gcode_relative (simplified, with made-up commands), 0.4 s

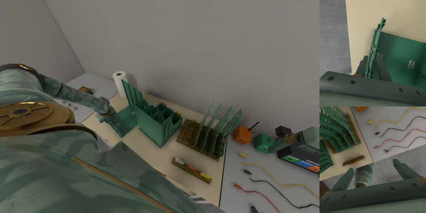R 407 -234 386, 0 0 -100, 0 -100 0, 110. L 229 593 106, 4 26 -96, 99 -12 1, 28. Base. Head 36 48. Camera 88 47 736, 54 39 -74, 59 -81 0

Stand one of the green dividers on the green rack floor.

T2 G91 G1 X11.3 Y-16.8 Z97.8
